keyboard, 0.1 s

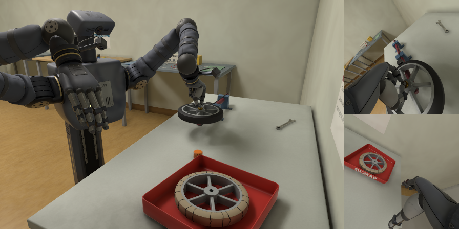R -196 212 547, 0 100 0, 66 0 -75, 96, tips 15 -12 123, 21 106 124, 4 106 125, -13 107 122, -28 104 102. L 113 314 950, 2 100 4, -41 5 -91, 2, tips 17 -34 106, 19 -58 108, 6 -45 64, -10 -42 57, -22 -42 52. Base. Camera 434, 0 35 94, 100 0 0

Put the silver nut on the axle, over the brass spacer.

L> f1 e1 x2 thumb 1 -1 0 index 0 1 -1
